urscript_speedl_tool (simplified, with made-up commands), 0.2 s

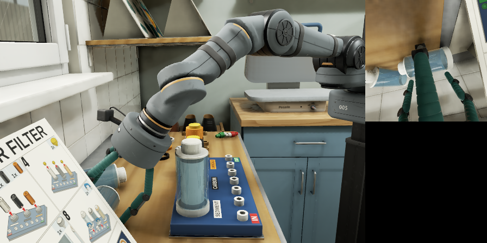R -184 300 548, -61 79 5, 32 31 -90, 115. Base. Camera 1207, -1 24 97, 100 3 0

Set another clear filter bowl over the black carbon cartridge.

speedl(in_tool([0.001, -0.002, 0.051, 0.02, 0.00, 0.02]), a=5)
rq_move(26)
set_base([0.000, 0.000, 0.00])
